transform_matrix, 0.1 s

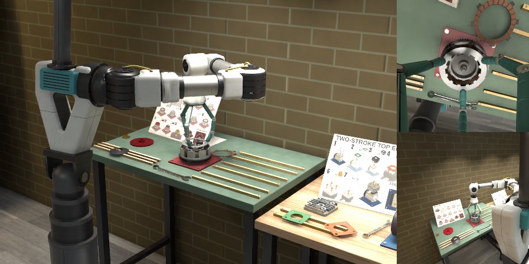R 495 -198 87, 0 0 -100, -39 -92 0, 82, tips 0 -46 199, 42 24 199, -42 25 199. Camera -1305 -1213 827, 83 46 -32, 48 -88 -1
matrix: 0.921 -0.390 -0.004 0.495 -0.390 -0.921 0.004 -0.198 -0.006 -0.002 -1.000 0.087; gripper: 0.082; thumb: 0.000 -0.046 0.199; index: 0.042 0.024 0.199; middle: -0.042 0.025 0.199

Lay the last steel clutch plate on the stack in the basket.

matrix: 0.921 -0.391 -0.003 0.495 -0.391 -0.921 0.000 -0.199 -0.003 0.001 -1.000 0.078; gripper: 0.068; thumb: 0.000 -0.035 0.197; index: 0.027 0.015 0.197; middle: -0.026 0.015 0.197
